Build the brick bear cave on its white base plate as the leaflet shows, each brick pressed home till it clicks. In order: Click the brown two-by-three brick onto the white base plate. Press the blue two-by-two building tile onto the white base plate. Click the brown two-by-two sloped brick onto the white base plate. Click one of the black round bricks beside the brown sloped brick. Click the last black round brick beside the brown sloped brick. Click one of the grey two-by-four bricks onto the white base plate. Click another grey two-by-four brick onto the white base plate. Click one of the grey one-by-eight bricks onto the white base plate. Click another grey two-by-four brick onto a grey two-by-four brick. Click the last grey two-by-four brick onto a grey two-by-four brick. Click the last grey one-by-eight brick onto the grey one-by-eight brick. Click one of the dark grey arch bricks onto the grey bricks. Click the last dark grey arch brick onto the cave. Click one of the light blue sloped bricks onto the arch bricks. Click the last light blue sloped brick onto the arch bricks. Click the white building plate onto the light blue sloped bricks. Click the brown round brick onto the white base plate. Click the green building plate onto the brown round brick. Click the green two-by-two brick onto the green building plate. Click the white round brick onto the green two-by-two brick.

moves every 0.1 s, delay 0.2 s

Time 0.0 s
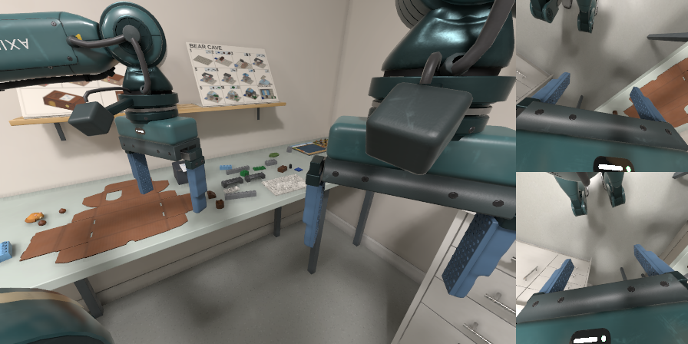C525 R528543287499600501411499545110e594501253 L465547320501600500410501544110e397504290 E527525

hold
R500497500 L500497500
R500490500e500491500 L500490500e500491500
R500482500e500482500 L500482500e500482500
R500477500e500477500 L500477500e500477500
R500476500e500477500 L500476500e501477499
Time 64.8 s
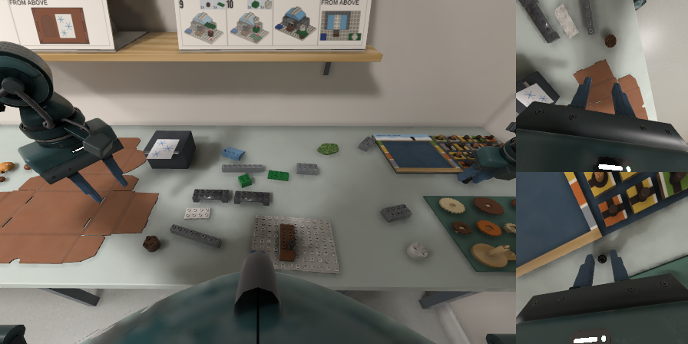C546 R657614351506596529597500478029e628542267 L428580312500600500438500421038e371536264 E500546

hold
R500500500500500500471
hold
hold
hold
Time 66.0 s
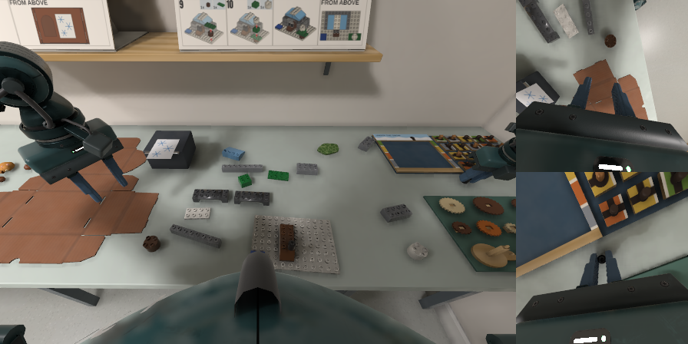C546 R657614351506596529598500478014e628542267 L428580312500600500438500421038e371536264 E500546

R480467493498490500500
R465470487496482499500
R453478482495477499500
R446485480496477499500
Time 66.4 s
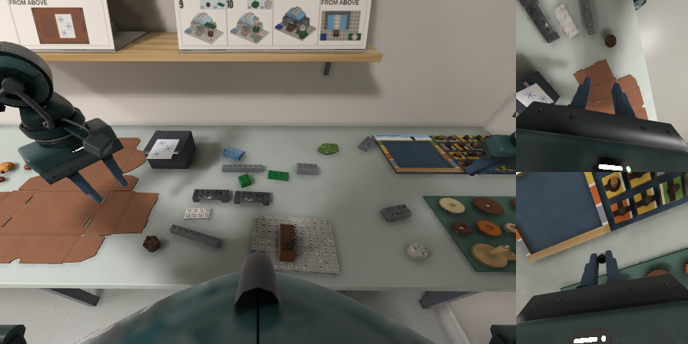C546 R651602349504596528599499488014e630539263 L428580312500600500438500421038e371536264 E500546

R444489479497479500500
R443492479497480500500
R443494479497481501500
R443495480497483501500
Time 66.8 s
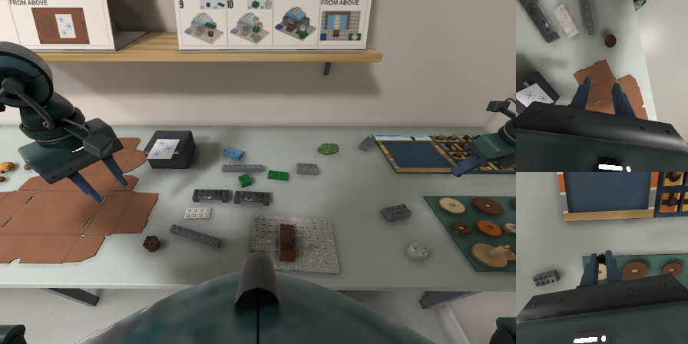C546 R629596340498597523598497521014e633538254 L428580312500600500438500421038e371536264 E500546

R443495479498484501500
R443496479498484501500
R443498479498484501500e498495505
R443499479499484502500e497493509
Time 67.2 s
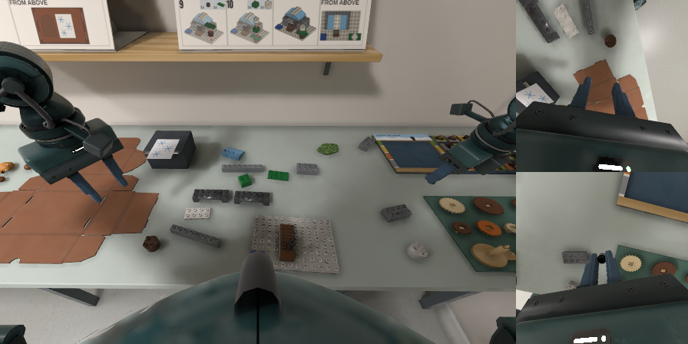C546 R605593332493598519589498545014e634539250 L428580312500600500438500421038e371536264 E500546

R443498479499485502500
R444499479499485502500
R444500479499485501500
R444500479499484502500
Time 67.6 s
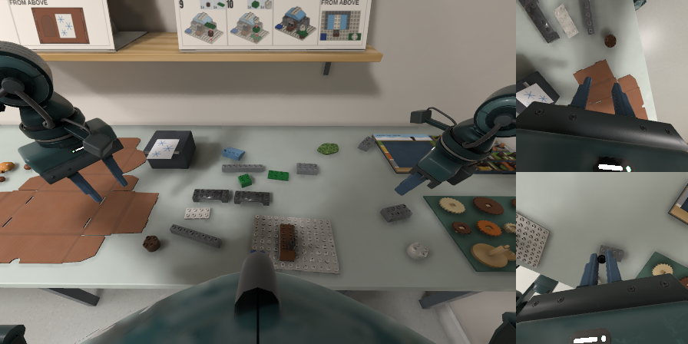C546 R580592323488598515577500564014e633536254 L428580312500600500438500421038e371536264 E500546

R444500479500484502500
R444501479500484502500e485488533
R444502480500483502500e481487537
R444503480501482503500e475487539
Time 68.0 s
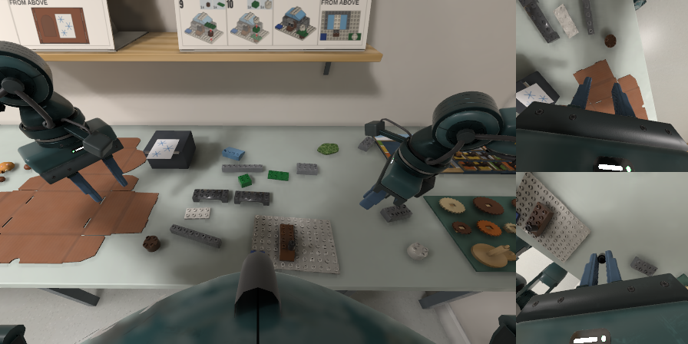C546 R556593314483598511560501580014e629533264 L428580312500600500438500421038e371536264 E500546

R445504480501481503500e472491540
R446504480502480504500e469495539
R448506481502479504500e465498538
R456508484502481504500
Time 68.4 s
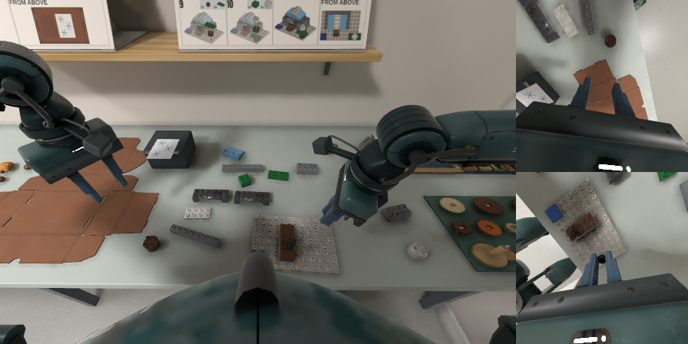C546 R532594305477597507536502593014e619528281 L428580312500600500438500421038e371536264 E500546

R465508488501484503500
R477508492501490502500
R488508496501496502500
R496505498
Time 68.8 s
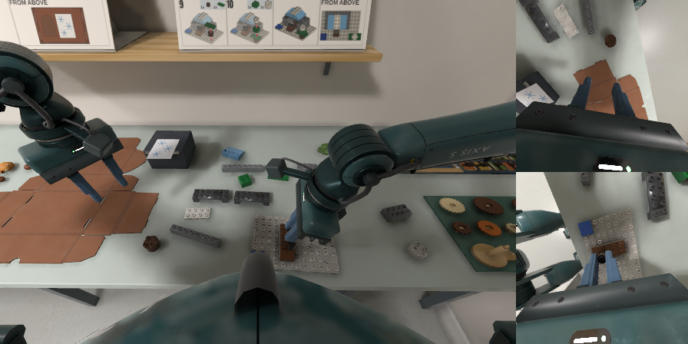C546 R515597299472596502510501599014e605528295 L428580312500600500438500421038e371536264 E500546

hold
hold
R500500501
hold
hold
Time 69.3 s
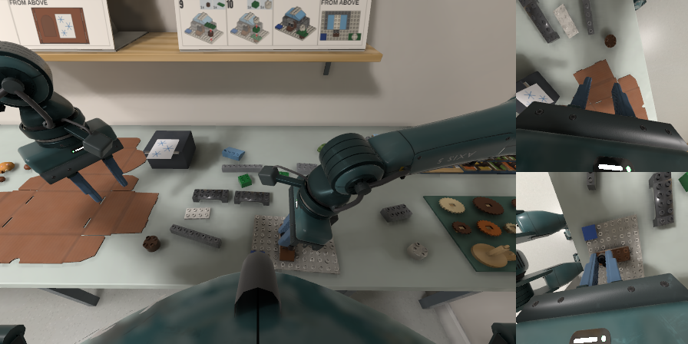C546 R513599298470595503509500600014e602530298 L428580312500600500438500421038e371536264 E500546

hold
R501502501
R502504501
R502508501501499500500
R501510501
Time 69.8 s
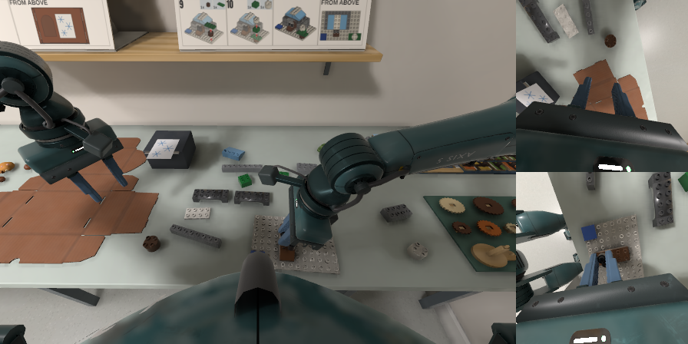C546 R513599298470595503509500600014e602530298 L428580312500600500438500421038e371536264 E500546

R500511500500500500500
R501511500
R501510500
R501508500
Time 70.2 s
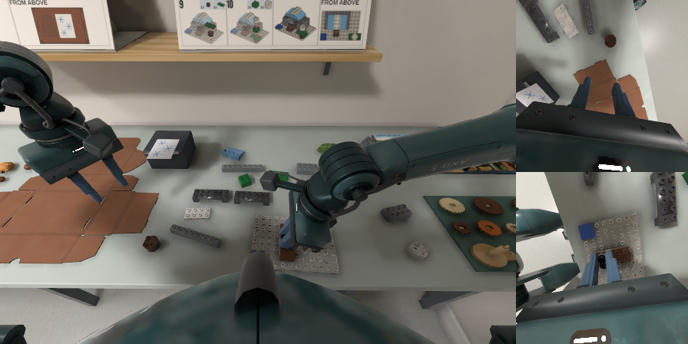C546 R513603298470595503508499600014e602532298 L428580312500600500438500421038e371536264 E500546

R500505500
R500503500
hold
hold
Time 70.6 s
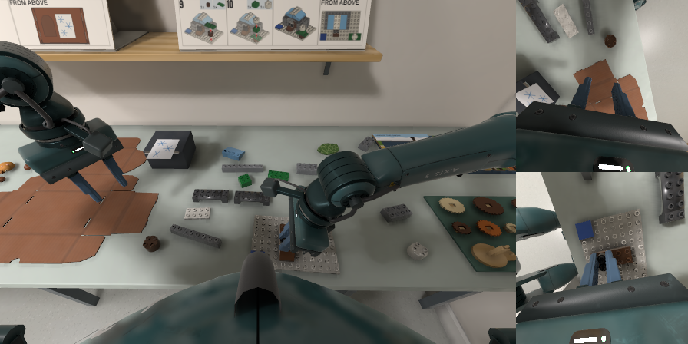C546 R514607298470595503508499600014e602534298 L428580312500600500438500421038e371536264 E500546

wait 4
R500501499
hold
hold
R500502499
R500503499e498498501
R500505499
R500507499
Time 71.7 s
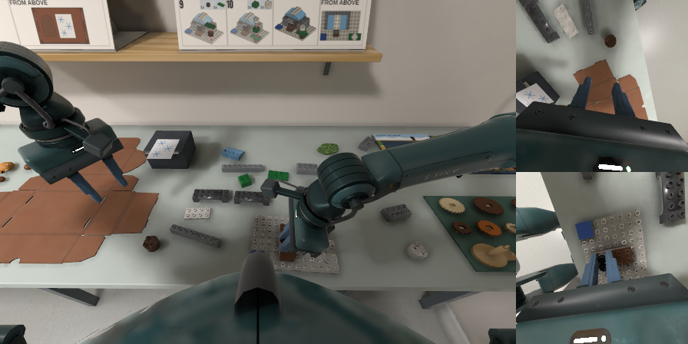C546 R514607298470595503508499600014e602535298 L428580312500600500438500421038e371536264 E500546

R500509499
R500510499
hold
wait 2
R500507499
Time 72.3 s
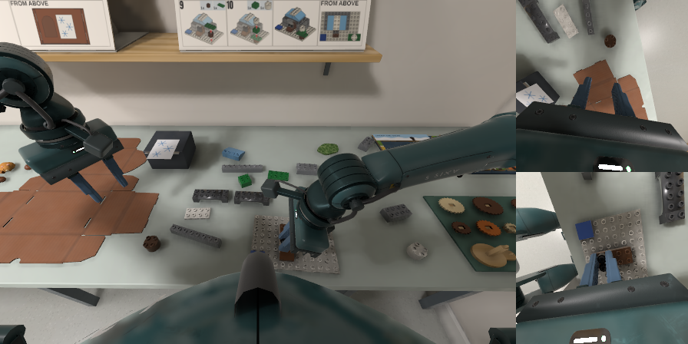C546 R514607299470595504508499600014e602534298 L428580312500600500438500421038e371536264 E500546

R500504499
R500503499
R500502499
R500501499
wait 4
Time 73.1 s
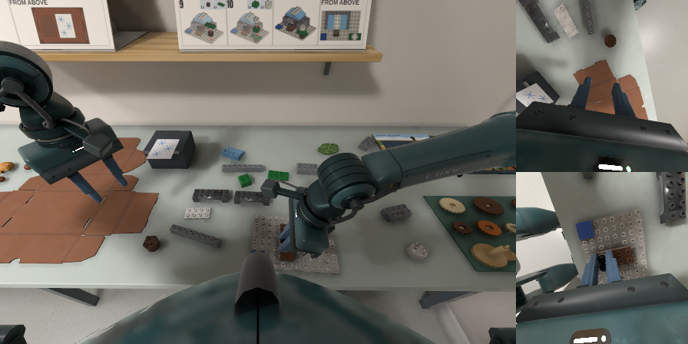C546 R514607298470595503508499600014e602534298 L428580312500600500438500421038e371536264 E500546

R500501500
R500502500
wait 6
R500501500
hold
hold
hold
hold
hold
R500501501
hold
R500501500
hold
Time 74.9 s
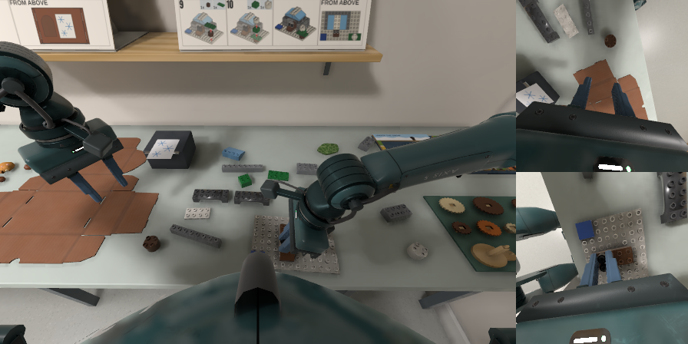C546 R514607298470595503508499600014e602534298 L428580312500600500438500421038e371536264 E500546

R500501499
hold
R501501499
hold
hold
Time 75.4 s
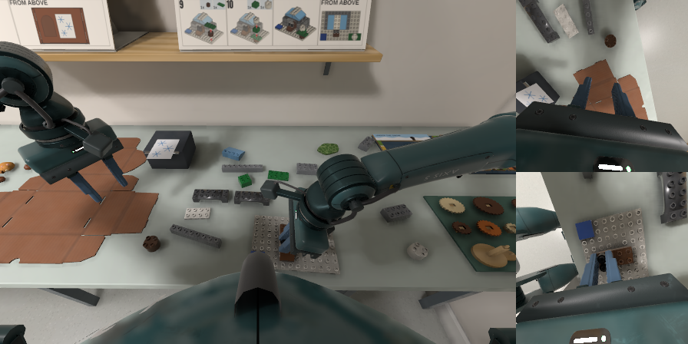C546 R514607298470595503508499600014e602534298 L428580312500600500438500421038e371536264 E500546

R501501500
R501501501
hold
R500501501
hold
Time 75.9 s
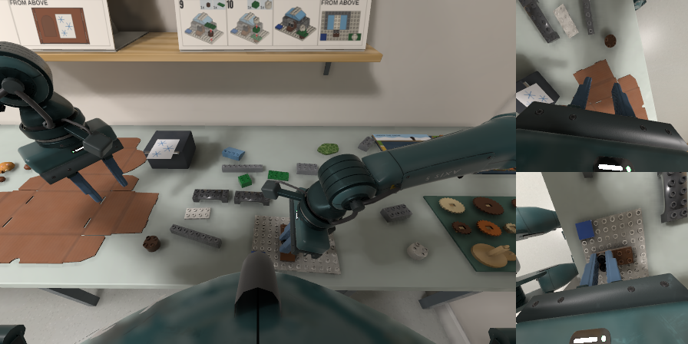C546 R514607298470595503508499600014e603534298 L428580312500600500438500421038e371536264 E500546

R499501500
R499502500
R499503500
R500505500
R500507500
R500507500
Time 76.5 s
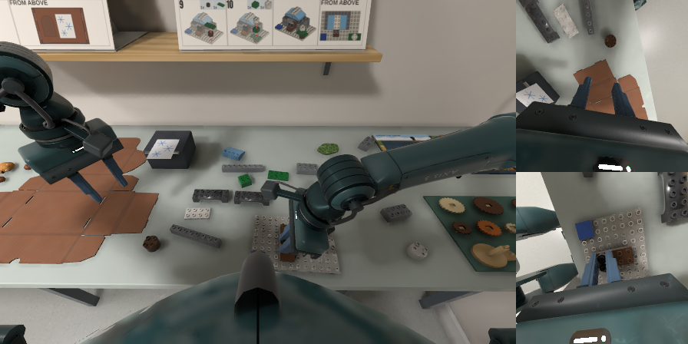C546 R514608298471596503508499600014e602535298 L428580312500600500438500421038e371536264 E500546

R500509500
hold
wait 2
R500506500
R500503500500500499510
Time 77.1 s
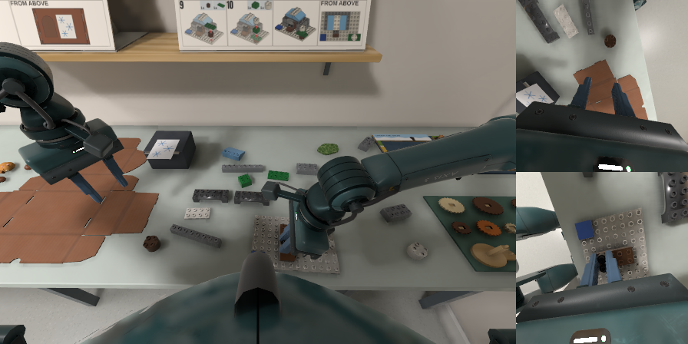C546 R514608298470595504508499600014e603535298 L428580312500600500438500421038e371536264 E500546

R500502500500500499505
hold
hold
R500498500
R500492500
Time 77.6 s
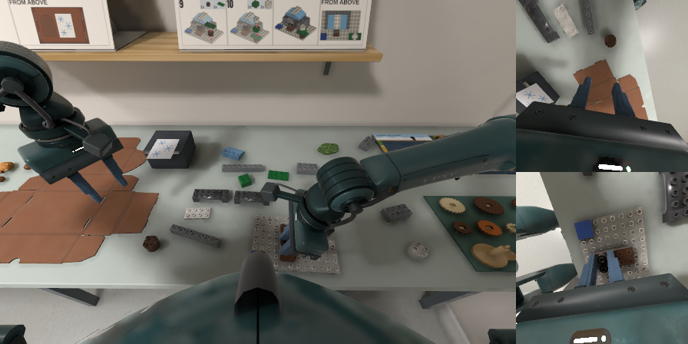C546 R514609298471596503508499600019e602535298 L428580312500600500438500421038e371536264 E500546

R502484501
R513476504500498498500
R526472508500496495526
R541477513501494494500e529484471
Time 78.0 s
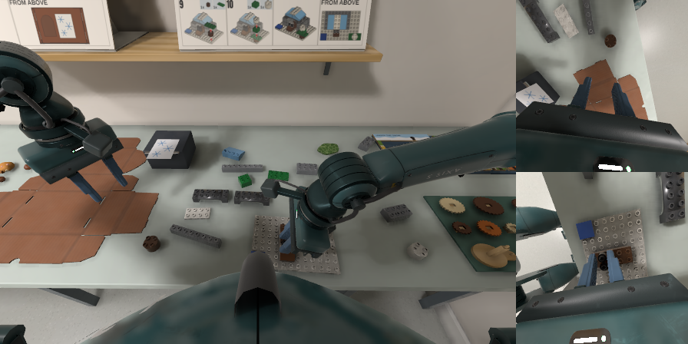C546 R514605298471596504508499600019e603533298 L428580312500600500438500421038e371536264 E500546

R552487517501493493500
R558494518500494493500
R559498519500494494500
R559500519500494494500
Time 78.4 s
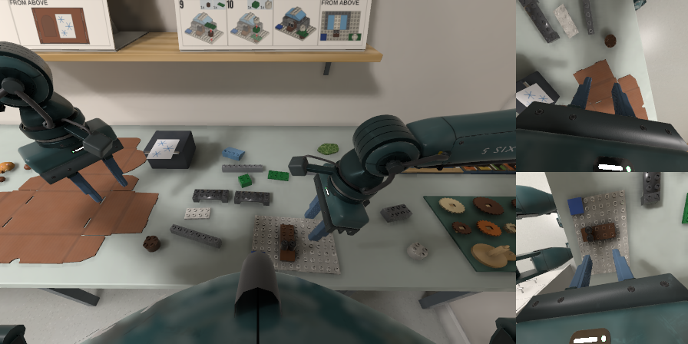C546 R530596303478598503500497600042e615528286 L428580312500600500438500421038e371536264 E500546

R559502519500495494500
R559505519500495493500e516506471
R559508519500494493500e512507476
R557511519500494493500e509508481
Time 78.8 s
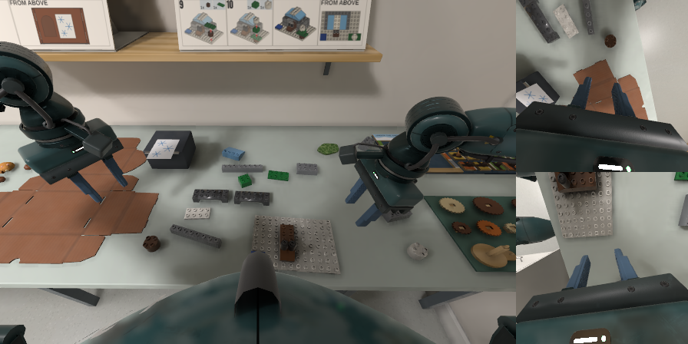C546 R555595311486599501492498600045e626532270 L428580312500600500438500421038e371536264 E500546

R554515518500494493500e507507485
R545518515500494494500e504505491
R533519510500495495500
R519517506500497496500
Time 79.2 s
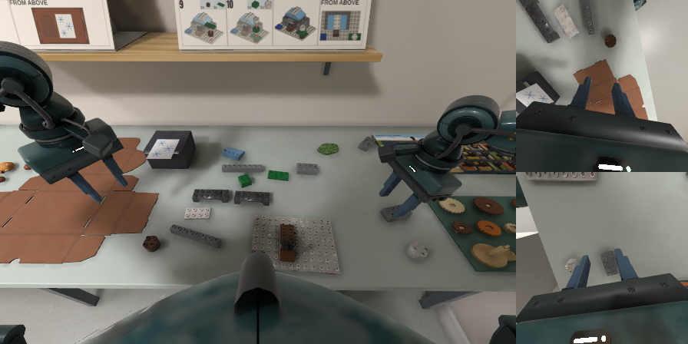C546 R580599319495600500483499599045e630535262 L428580312500600500438500421038e371536264 E500546

R509513503
hold
R500502500
hold
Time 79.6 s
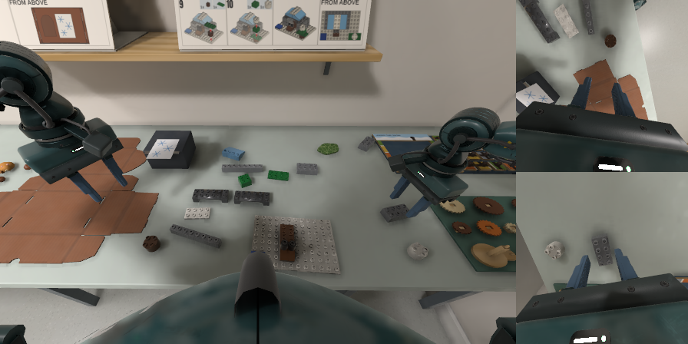C546 R590606322500600500478500598045e631537261 L428580312500600500438500421038e371536264 E500546

hold
hold
R500505500
R501511501
R501515501
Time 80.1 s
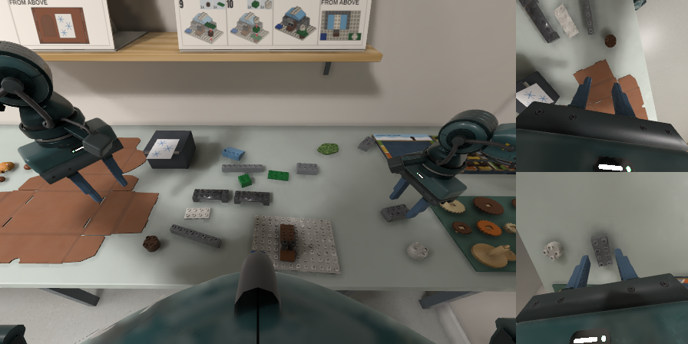C546 R590607322501600500478500598045e631537261 L428580312500600500438500421038e371536264 E500546

R501516501
R501513500
R500508500
R500504500501500501500
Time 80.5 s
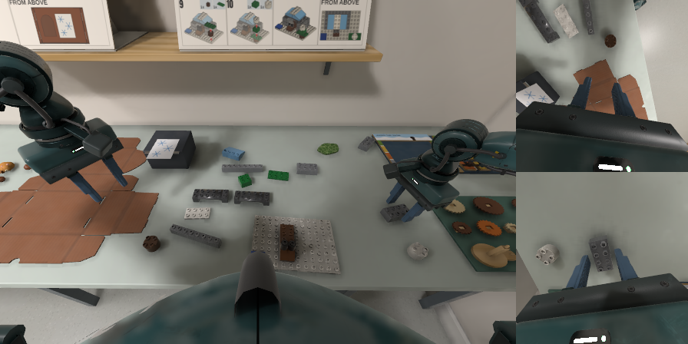C546 R590612322501600500478500598045e630538262 L428580312500600500438500421038e371536264 E500546

hold
R500500500500500500500
hold
R500500500500500500460
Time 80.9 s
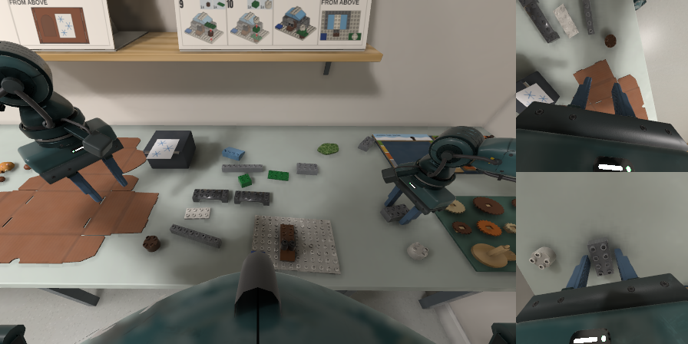C546 R590615322500600500478500598045e630538262 L428580312500600500438500421038e371536264 E500546

R500500500500500500460
R500500500500500500460
R500500500500500500465
hold
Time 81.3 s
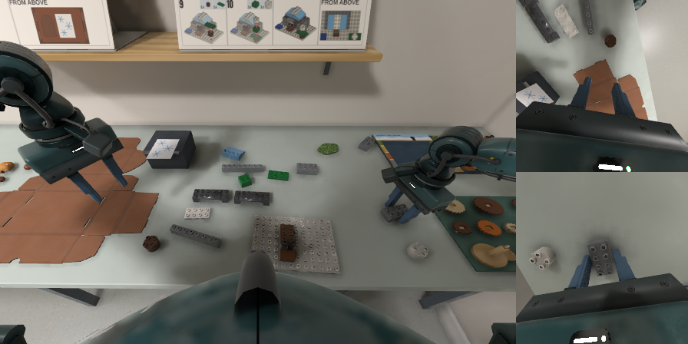C546 R590615322500600500478500598035e630538262 L428580312500600500438500421038e371536264 E500546

hold
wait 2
R500493500
R497485499500497500500
R487478497500488500500
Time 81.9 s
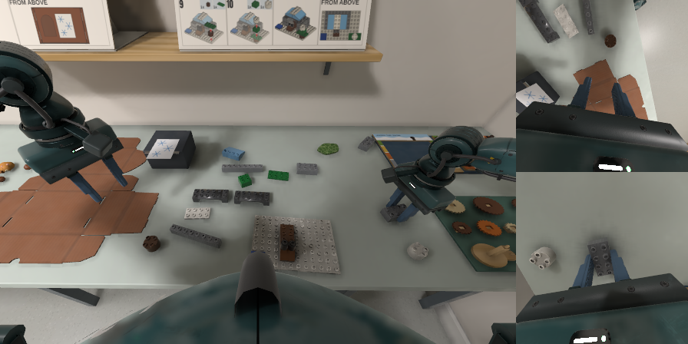C546 R590615322500600500478500598030e630538262 L428580312500600500438500421038e371536264 E500546

R475477494500479500500
R461479491500472500500e494489514
R451484487499470500500e489488524
R445489486499470500500e484487531
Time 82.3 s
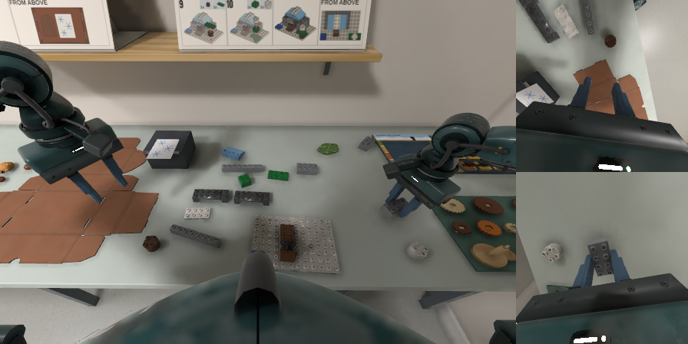C546 R585607321500600501462499593030e630537263 L428580312500600500438500421038e371536264 E500546

R443493486500471500500
R442497486500471500500
R441499485499472501500
R444503486499471501500e466494540
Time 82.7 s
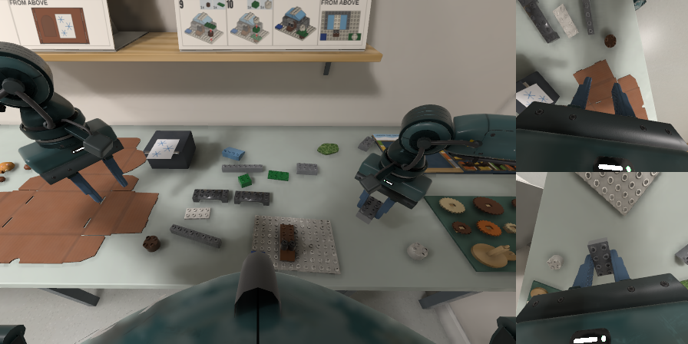C546 R562601315501600500426500567030e623531275 L428580312500600500438500421038e371536264 E500546

R449506487500471501500e462496537
R460508490500474501500e469498528
R472508493500480501500
R484509496500487500500
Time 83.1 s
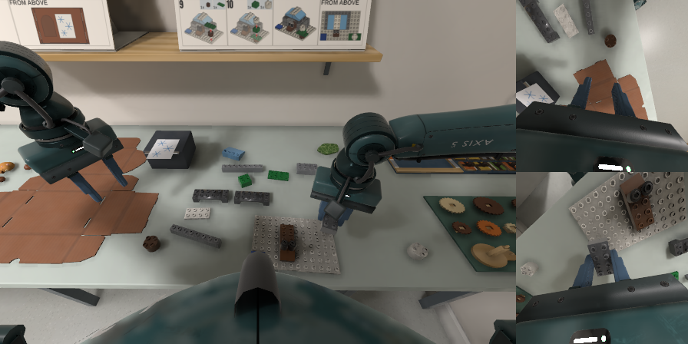C546 R538602309501600500405501530030e609529292 L428580312500600500438500421038e371536264 E500546

R491508498500493500500
R496506500
R499502500
hold
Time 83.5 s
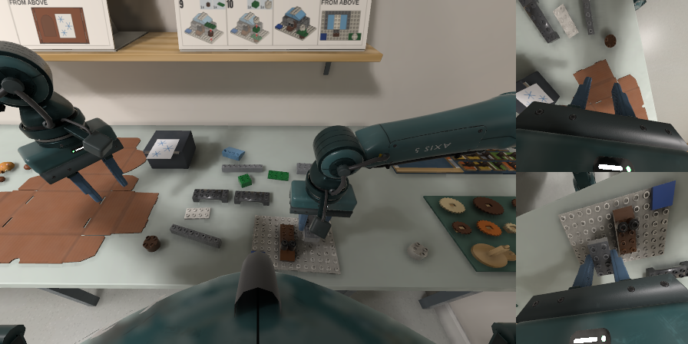C546 R529606307501600500400501509030e601530299 L428580312500600500438500421038e371536264 E500546

hold
hold
R500502500500500501500
R500505499
R501509498
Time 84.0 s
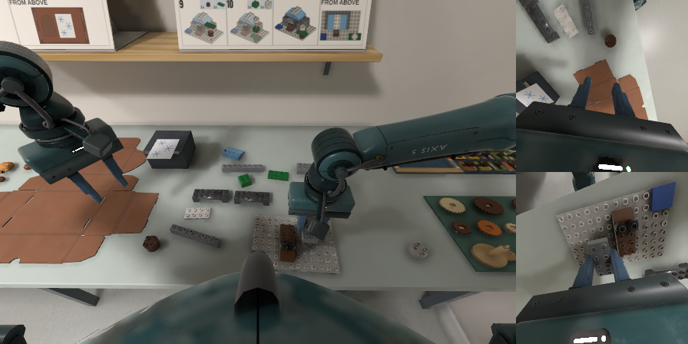C546 R529607307500600500400500508030e600530299 L428580312500600500438500421038e371536264 E500546

R500510499501499501500
R500510499
R500509500
R500506500
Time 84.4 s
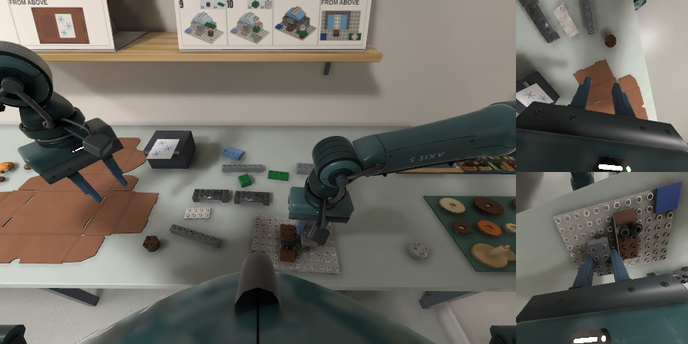C546 R529610306499600501400499508030e601532299 L428580312500600500438500421038e371536264 E500546

R500503500
R500502500
hold
R500501500
hold
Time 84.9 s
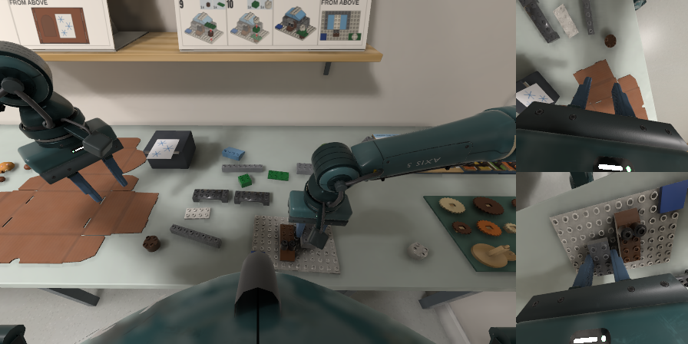C546 R529612307499600501400499508030e601534299 L428580312500600500438500421038e371536264 E500546

hold
R500503500
R500505500
R500508500
R500512500
R500514500
R500514500
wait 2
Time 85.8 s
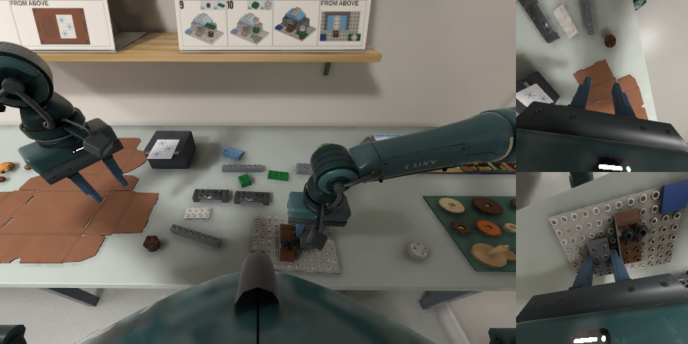C546 R529613307499600501400499508030e601535300 L428580312500600500438500421038e371536264 E500546

hold
R500509500
R500504500499500501510
R500503500499500501505
hold
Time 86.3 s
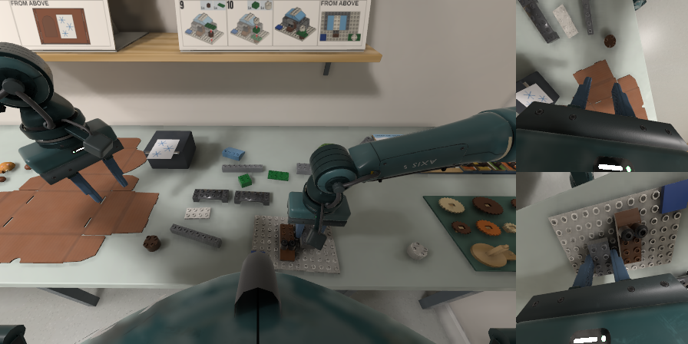C546 R529613307499600501400499508030e600534300 L428580312500600500438500421038e371536264 E500546

hold
R500499499
R500492500500500500500
R500483501500502500500
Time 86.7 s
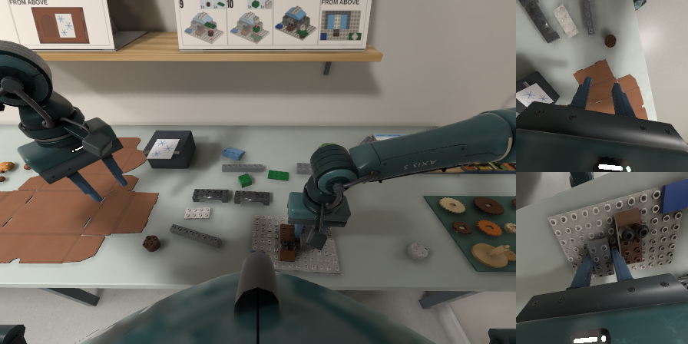C546 R529614307499600501400499508035e601535300 L428579312500600500438500421038e371536264 E500546

R501477507500509502500
R502477514500518503510e509488492
R503483524500526505500e508491492
R504491532499531506500
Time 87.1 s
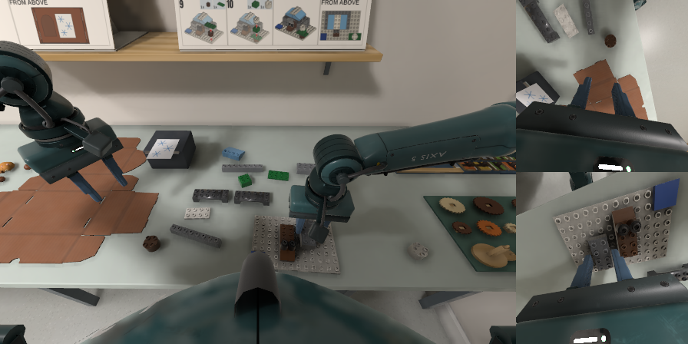C546 R529608307498600500401498513035e602532298 L428580312500600500438500421038e371536264 E500546

R506496540498533507500
R508498545497533507500
R508499549496533506500
R508501551496533506500
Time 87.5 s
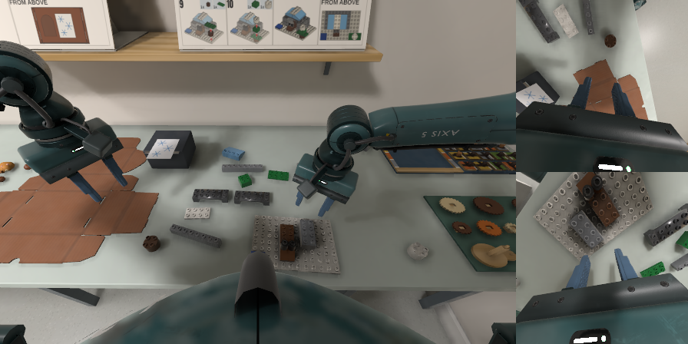C546 R531603321490599502416490553045e606531295 L428580312500600500438500421038e371536264 E500546

R508502551495533507500
R508503549495532507500e492506507
R507504544494532506500e488504509
R506505538494530506500
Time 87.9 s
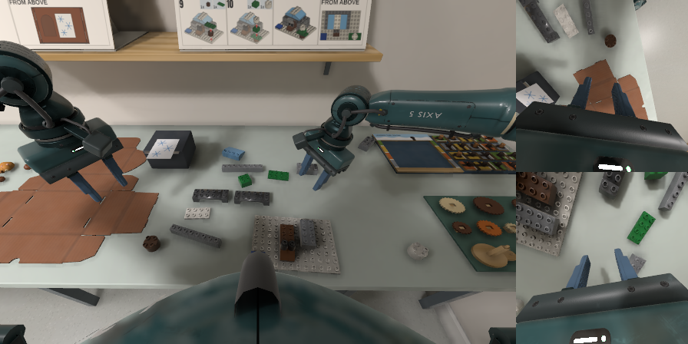C546 R535603342481598502453489587045e605534297 L428580312500600500438500421038e371536264 E500546

R504505529494526505500
R503504521495521504500
R502505513497514503500
R501505508499508502500
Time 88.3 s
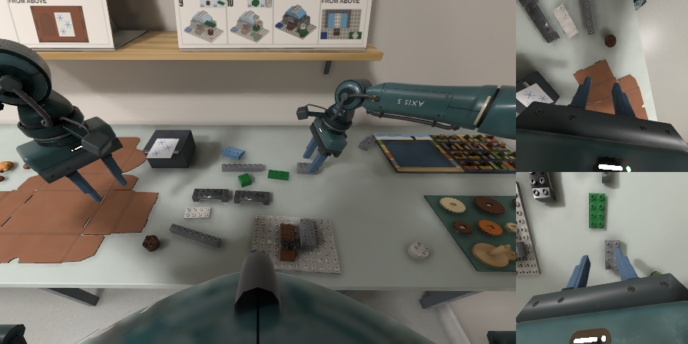C546 R537604358473596503495496600045e600537300 L428579312500600500438500421038e371536264 E500546

R501503504
R500501502
R500500500500500500500
R500500500
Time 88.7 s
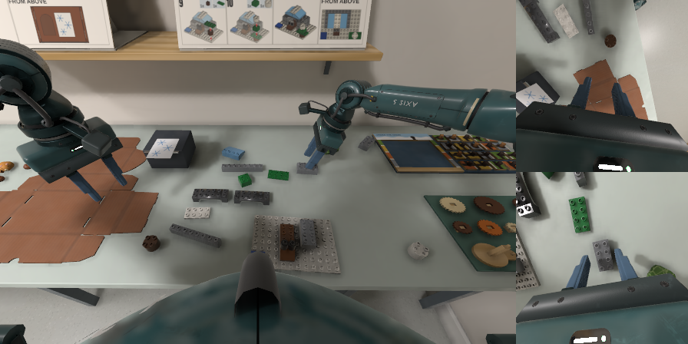C546 R538606362470595504510499599045e599538301 L428579312500600500438500421038e371536264 E500546

hold
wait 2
R500505500
R501510499499499500500
R501515499
